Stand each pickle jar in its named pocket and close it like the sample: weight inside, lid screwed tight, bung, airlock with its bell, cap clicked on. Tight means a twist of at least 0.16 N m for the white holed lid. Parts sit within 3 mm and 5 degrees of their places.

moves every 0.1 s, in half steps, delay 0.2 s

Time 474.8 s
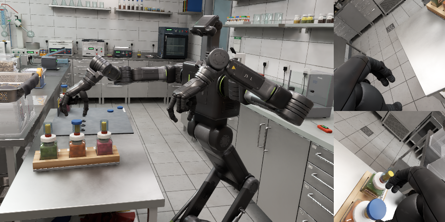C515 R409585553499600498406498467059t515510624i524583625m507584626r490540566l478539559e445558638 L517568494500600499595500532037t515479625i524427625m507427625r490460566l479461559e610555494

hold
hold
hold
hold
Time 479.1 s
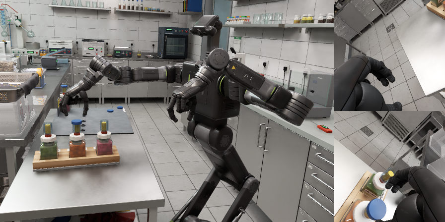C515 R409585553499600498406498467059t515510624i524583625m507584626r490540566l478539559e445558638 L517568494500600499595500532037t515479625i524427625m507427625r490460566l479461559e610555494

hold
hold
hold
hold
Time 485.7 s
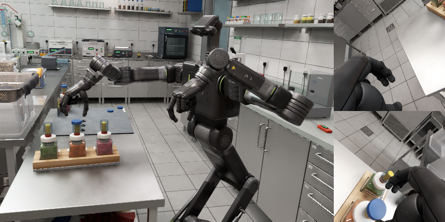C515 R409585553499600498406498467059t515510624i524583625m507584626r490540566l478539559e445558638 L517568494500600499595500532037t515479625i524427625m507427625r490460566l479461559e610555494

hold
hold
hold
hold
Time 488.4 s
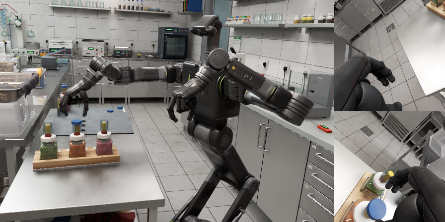C515 R409585553499600498406498467059t515510624i524583625m507584626r490540566l478539559e445558638 L517568494500600499595500532037t515479625i524427625m507427625r490460566l479461559e610555494

hold
hold
hold
hold
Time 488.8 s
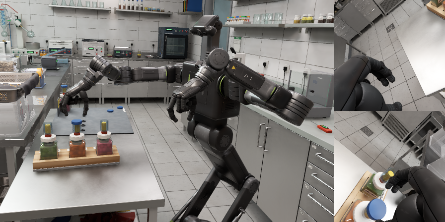C515 R409585553499600498406498467059t515510624i524583625m507584626r490540566l478539559e445558638 L517568494500600499595500532037t515479625i524427625m507427625r490460566l479461559e610555494

hold
hold
R483494532502500499500t500499500i500501500m500501500
R468490558
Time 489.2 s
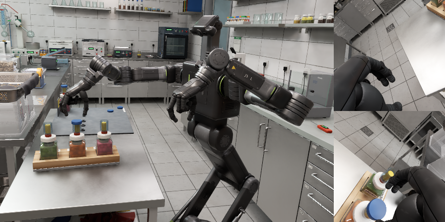C515 R409585553499600498406498467059t515510624i524583625m507584626r490540566l478539559e445558638 L517568494500600499595500532037t515479625i524427625m507427625r490460566l479461559e610555494

R471490555502502499500i500501500
hold
hold
R502498499
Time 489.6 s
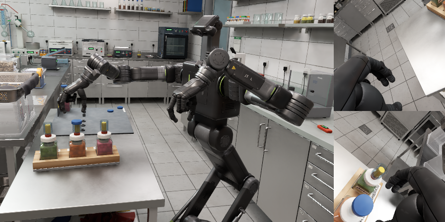C515 R405584560499600499406499467060t515509624i524584625m507585626r490540566l478539559e443557644 L517568494500600499595500532037t515479625i524427625m507427625r490460566l479461559e610555494

hold
hold
hold
hold
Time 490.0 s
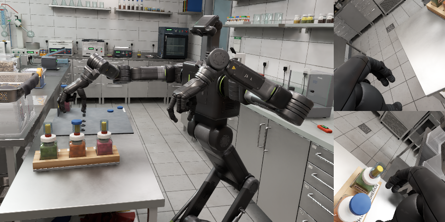C515 R405584560499600500405499467061t515509624i524584625m507585626r490540566l478539559e443557644 L517568494500600500595500532037t515479625i524427625m507427625r490460566l479461559e610555494

hold
B499498499
B496492495
B493484489
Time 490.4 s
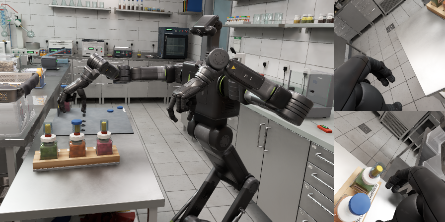C515 R405584561499600500405499468061t515509624i524584625m507585626r490540566l478539559e443557645 L517568494500600499595500532037t515479625i524427625m507427625r490460566l479461559e610555494

B489476483
B485468478
B481460474
B479455470
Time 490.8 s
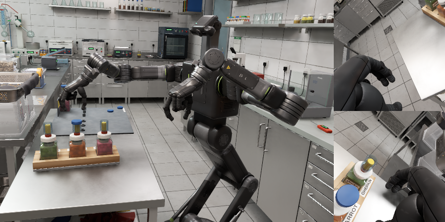C515 R402584571499600500405499470061t515509624i524584625m507585626r490540566l478539559e443557655 L513568501500600500596500529037t515479625i524427625m507427625r490460566l479461559e605555499

B476450466
B473446462
B471442460
B470438457
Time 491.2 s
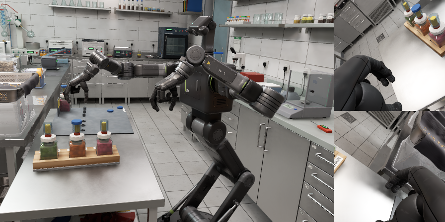C515 R396584607499600500402499479061t515509624i524584625m507585626r490540566l478539559e444557686 L500568527500600499598500521037t515479625i524427625m507427625r490460566l479461559e592555516

B469436456
B468436456
B469437457
B470438457
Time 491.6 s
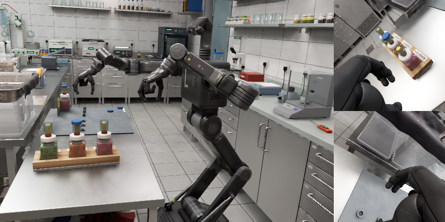C515 R393584655499600500400499491061t515509624i524584625m507585626r490540566l478539559e451557728 L486568564500600500600500508037t515479625i524427625m507427625r490460566l479461559e576555541

B471441459
B473445462
B476450466
B478455469
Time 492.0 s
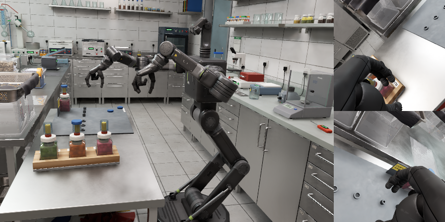C515 R396584706499600500400499504061t515509624i524584625m507585626r490540566l478539559e462557770 L476568603500600499600500495037t515479625i524427625m507427625r490460566l479461559e563555569

B481460473
B485468478
B489475483
B492482488
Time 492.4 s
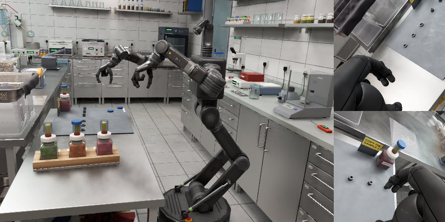C515 R402584743499600500401499514061t515509624i524584625m507585626r490540566l478539559e475557800 L473568633500600499599500486037t515479625i524427625m507427625r490460566l479461559e555555591

B496491494
hold
hold
hold
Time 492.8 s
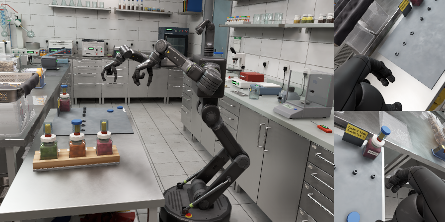C515 R406584758499600500402499517061t515509624i524584625m507585626r490540566l478539559e480557812 L472568645500600499598500482037t515479625i524427625m507427625r490460566l479461559e553555600

hold
hold
hold
hold
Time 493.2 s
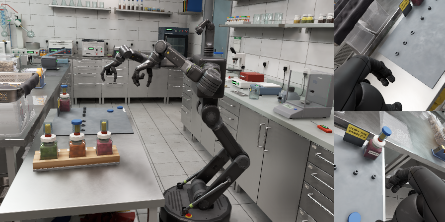C515 R406584756499600500402499517061t515509624i524584625m507585626r490540566l478539559e480557811 L472568644500600500598500482037t515479625i524427625m507427625r490460566l479461559e553555599

hold
hold
hold
hold
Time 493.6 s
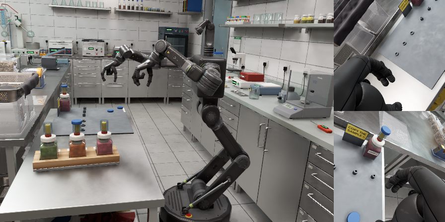C515 R406584757499600500402499517061t515509624i524584625m507585626r490540566l478539559e480557812 L472568644500600500598500482037t515479625i524427625m507427625r490460566l479461559e553555599

hold
hold
hold
hold
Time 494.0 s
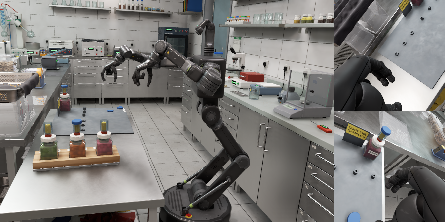C515 R406584757499600500402499517061t515509624i524584625m507585626r490540566l478539559e480557812 L472568644500600500598500482037t515479625i524427625m507427625r490460566l479461559e553555599

hold
hold
hold
hold
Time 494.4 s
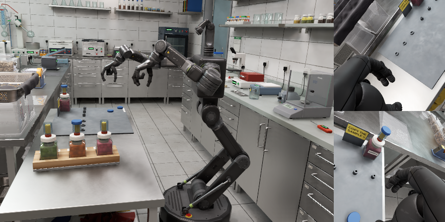C515 R406584757499600500402499517061t515509624i524584625m507585626r490540566l478539559e480557812 L472568644500600500598500482037t515479625i524427625m507427625r490460566l479461559e553555599

hold
hold
hold
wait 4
R503524503
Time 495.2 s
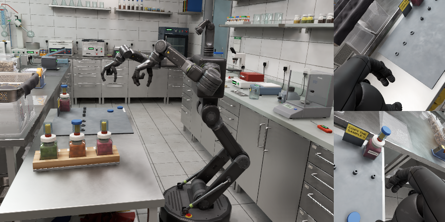C515 R406584757499600500402499517061t515509624i524584625m507585626r490540566l478539559e480557812 L472568644500600500598500482037t515479625i524427625m507427625r490460566l479461559e553555599

R504554505
R504586507
R504598507
R506604506499502498500
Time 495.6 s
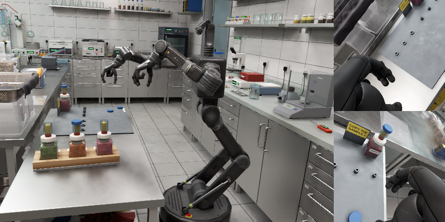C515 R406589757499600500402499517061t515509624i524584625m507585626r490540566l478539559e481560813 L472568644500600500598500482037t515479625i524427625m507427625r490460566l479461559e553555599

R506606506
R504606505
R504604505e512554498
R506592505e511550496
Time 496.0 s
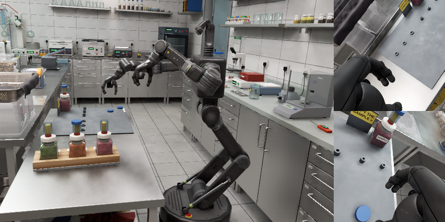C515 R407609758500600500402500518061t515509624i524584625m507585626r490540566l478539559e482569814 L472568644500600500598500482037t515479625i524427625m507427625r490460566l479461559e553555599

R506574505
R503542503
hold
R502498501
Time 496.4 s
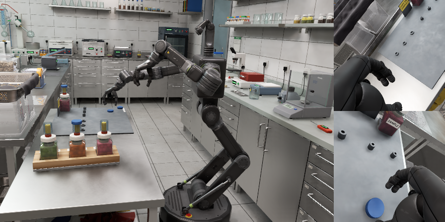C515 R407628759500600500402500518061t515509624i524584625m507585626r490540566l478539559e485578814 L472568644500600500598500482037t515479625i524427625m507427625r490460566l479461559e553555599

hold
hold
hold
hold
